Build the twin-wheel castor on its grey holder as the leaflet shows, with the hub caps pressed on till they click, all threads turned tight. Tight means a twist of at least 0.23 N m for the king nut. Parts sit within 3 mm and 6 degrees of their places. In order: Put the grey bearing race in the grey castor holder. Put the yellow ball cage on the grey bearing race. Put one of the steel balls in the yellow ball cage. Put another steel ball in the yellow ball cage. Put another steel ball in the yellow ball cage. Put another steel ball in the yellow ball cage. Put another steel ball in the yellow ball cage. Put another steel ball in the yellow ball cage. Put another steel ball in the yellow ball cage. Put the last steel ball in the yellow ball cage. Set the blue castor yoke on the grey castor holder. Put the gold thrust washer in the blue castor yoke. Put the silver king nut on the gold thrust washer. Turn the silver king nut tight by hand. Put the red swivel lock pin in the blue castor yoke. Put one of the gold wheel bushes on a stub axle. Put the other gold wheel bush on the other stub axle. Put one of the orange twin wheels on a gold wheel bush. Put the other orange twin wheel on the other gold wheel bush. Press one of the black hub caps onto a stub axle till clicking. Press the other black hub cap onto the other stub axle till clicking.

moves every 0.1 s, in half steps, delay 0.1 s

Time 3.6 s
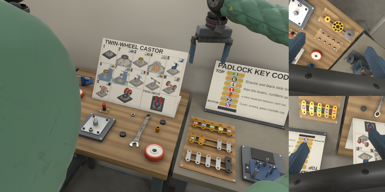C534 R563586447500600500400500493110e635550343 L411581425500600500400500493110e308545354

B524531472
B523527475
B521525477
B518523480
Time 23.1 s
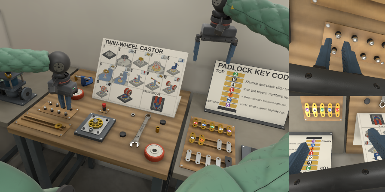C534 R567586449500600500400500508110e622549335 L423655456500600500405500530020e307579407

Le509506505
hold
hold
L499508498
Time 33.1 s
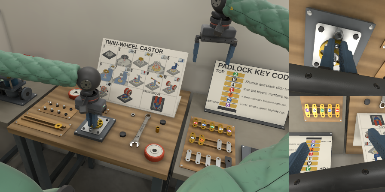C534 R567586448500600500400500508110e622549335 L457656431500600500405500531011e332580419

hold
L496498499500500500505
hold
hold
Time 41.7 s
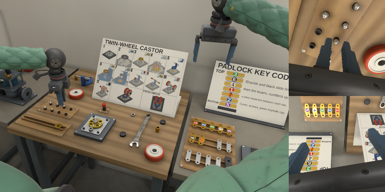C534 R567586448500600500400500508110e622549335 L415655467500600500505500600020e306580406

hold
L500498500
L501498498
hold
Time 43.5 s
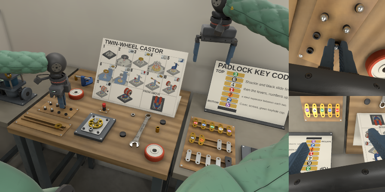C534 R567586448500600500400500508110e622549335 L415660467500600500505500600011e306583406

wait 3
L499474498
Re492500514 L504448493e512478508
L530434473
L560440450
L583462434
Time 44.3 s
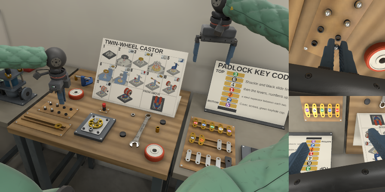C534 R567586448500600500400500508110e622549335 L418652465500600500505500600011e307579406

L589486428e559498533
L594498425500500500500e568500538
Re496502515 L589498429e569504534
L589500428e575506536
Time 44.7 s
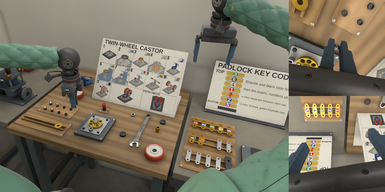C534 R567586448500600500400500508110e622549335 L434648453500600500505500600011e316577412

L576510436
L549514460
L518528480
L502534492
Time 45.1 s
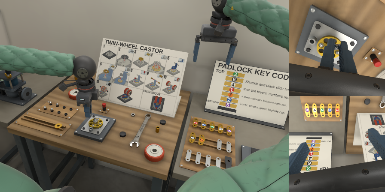C534 R567586448500600500400500507110e622550335 L451649440500600500505500600011e328577417

L497526497
L498514499
L498502499
hold
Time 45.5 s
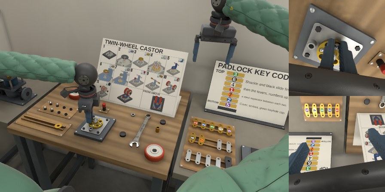C534 R567586448500600500400500508110e622550335 L452656439500600500504500600011e329581418

hold
hold
hold
hold
L497498497
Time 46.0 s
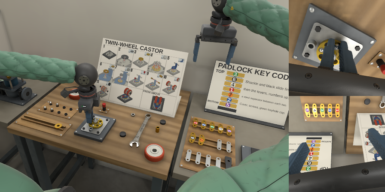C534 R567586448500600500400500508110e622550335 L452656439500600500504500600011e329581418

hold
hold
hold
L498496499500500500505
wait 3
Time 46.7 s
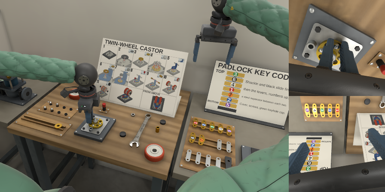C534 R567586448500600500400500508110e622550335 L452656439500600500504500600016e329581418

L497484497
L494462498
L472456511500496500500e483480493
L436468530500490500500e456484479
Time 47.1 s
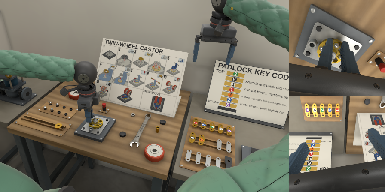C534 R567586448500600500400500508110e622550335 L452653439500600500504500600016e328580417

Re494502515 L405488542500484500504e434498469
L393502547500482500500e433510466
L392502551500482500500e435506465
L392512551500484500500e438510464
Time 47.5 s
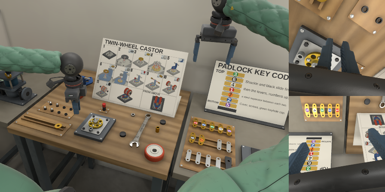C534 R567586448500600500400500508110e622549335 L436649447500600500495500600020e315577411

L397510550500484500500
L399508548502484501500
L417514537502488501500
L443518523500490500500
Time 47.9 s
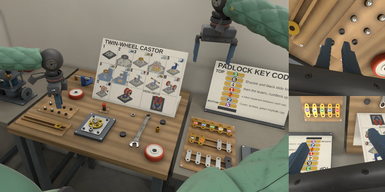C534 R567586448500600500400500508110e622550335 L414652457500600500483500599020e301579402

L468516512
L489508503
hold
hold
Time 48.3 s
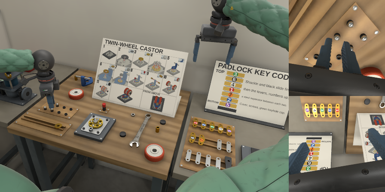C534 R567586448500600500400500508110e622550335 L406655461500600500479500598020e297581399

hold
hold
L495510496
L495520496e510506509
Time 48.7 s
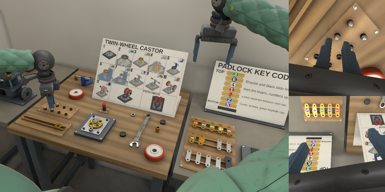C534 R567586448500600500400500508110e622550335 L406655461500600500479500598020e297581399

L497524497e514508510
L498518499e514510510
Le509512507
L499500498
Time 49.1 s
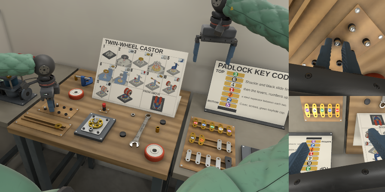C534 R567586448500600500400500508110e622550335 L405660461500600500479500598020e297582399

L499498498500500500489
hold
hold
hold
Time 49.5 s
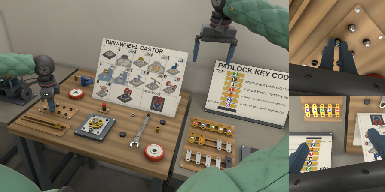C534 R567586448500600500400500508110e622550335 L406660461500600500479500598011e297582399

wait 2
L499472498502498501500
L505444495502496501500
L531426486500492500500
L563428474500490500500
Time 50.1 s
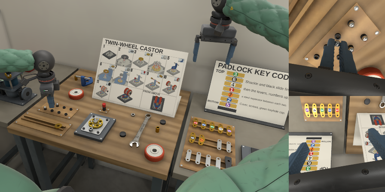C534 R567586448500600500400500508110e622550335 L407653460500600501477499597011e297580399

L591450465500488500500e566484546
L603476460500488500500e577492551
L611492459500488500500e587500554
L608500458500488500500e588504550
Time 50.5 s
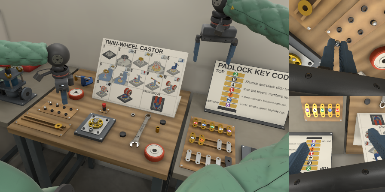C534 R567586448500600500400500508110e622549335 L426645453499600500468499595011e307575407

L612498457501488498500e594504550
Re494500515 L608494458501488498500e596504544
L608502456499488498500e598508542
L601514460498488499500
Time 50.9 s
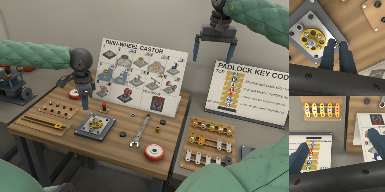C534 R567586449500600500400500507110e622549335 L447644446500600501461499592011e325574416

L572522473500490500500
L540540482501492498500
L510538493501496498500
L501528496
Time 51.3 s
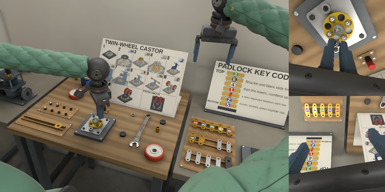C534 R567586448500600500400500508110e622550335 L463650440499600500454500589011e339578421

L499512498
L499504498
hold
hold
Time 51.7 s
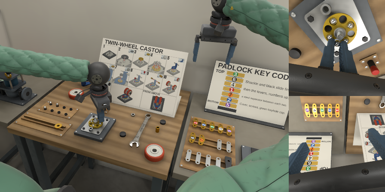C534 R567586448500600500400500508110e622549335 L464655440500600500454500589011e340580422

L498496499500500500505
hold
hold
hold
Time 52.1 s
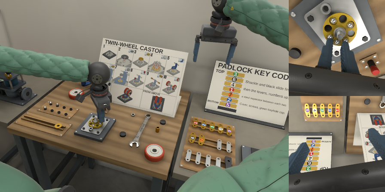C534 R567586448500600500400500508110e622550335 L464655440500600500454500589016e340580422

L497492497
L496470499
L489446503e494478498
L454444522e468474489
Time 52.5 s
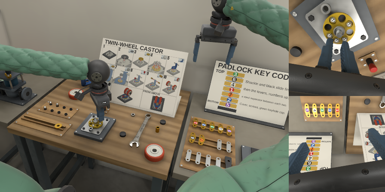C534 R567586448500600500400500508110e622550335 L463651440500600500454500589016e340579422

L416458541500500500504e436484478
L389480554e419498469
L384492559e424504468
L386506557e430510468
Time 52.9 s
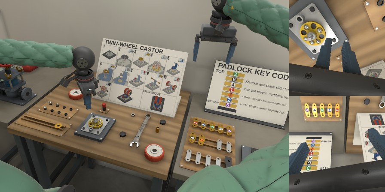C534 R567586448500600500400500508110e622549335 L446644449500600500454500589020e327574417

L387500560
L386504557
L389506556
L395522554e454518472
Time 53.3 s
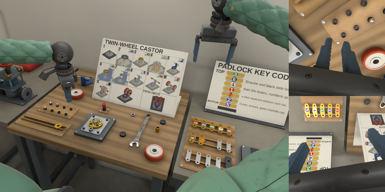C534 R567586448500600500400500508110e622550335 L426645460500600500454500589020e311576409

L411538543e469520479
L442542527e482522489
L474540511e498528499
L495516503e509514507
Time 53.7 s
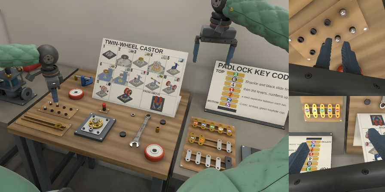C534 R567586448500600500400500508110e622551335 L407653469500600500454500589020e301579402

Le510508507
hold
hold
hold
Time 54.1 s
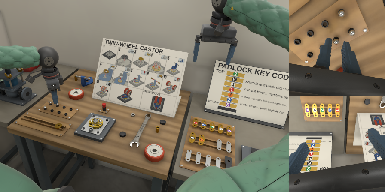C534 R567586448500600500400500508110e622550335 L407655470500600500454500589020e301580402

L498498499
L500498500
hold
hold
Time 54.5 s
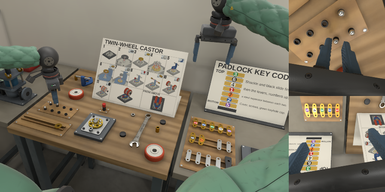C534 R567586448500600500400500508110e622550335 L407655470500600500454500589020e301580403

hold
L497510497501500498500
L497520495
L497524495
L499516498
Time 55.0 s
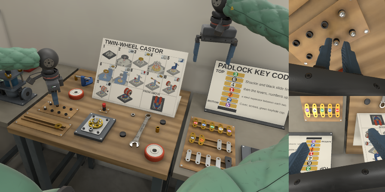C534 R567586448500600500400500508110e622550335 L407657470500600500454500589020e301581402

L498510499
hold
L499498498
L499496498502500501489
